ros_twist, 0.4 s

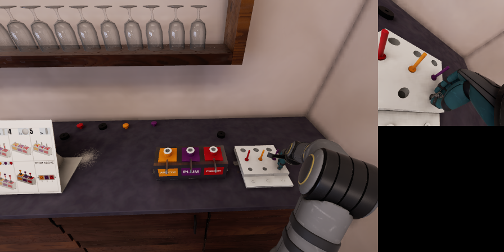R 497 -264 52, 0 0 -100, 87 -50 0, 11, tips 13 26 104, 18 48 105, 4 50 105. Base. Camera 25 155 662, 78 -3 -63, -4 -100 0

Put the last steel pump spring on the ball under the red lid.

twist: {linear: {x: 0.000, y: 0.008, z: 0.052}, angular: {x: 0.00, y: 0.00, z: 0.00}}
gripper: {position: 0.000}
thumb: {thumb_x: 0.000, thumb_y: 0.003, thumb_z: 0.000}
index: {index_x: 0.000, index_y: 0.000, index_z: 0.000}
middle: {middle_x: 0.000, middle_y: 0.000, middle_z: 0.000}
cmd_vel: {linear: {x: 0.000, y: 0.000}, angular: {z: 0.000}}
